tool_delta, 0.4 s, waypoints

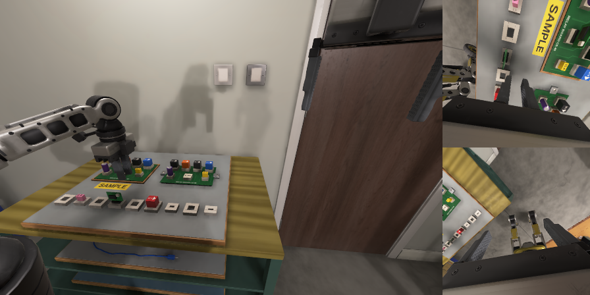R 188 36 219, 0 100 0, 83 0 -55, 110. L -310 282 414, 0 100 1, 9 -1 100, 22. Base. Camera 405, 0 42 91, 100 0 0

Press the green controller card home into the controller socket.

R500500500500500500500 L529463521501500500500
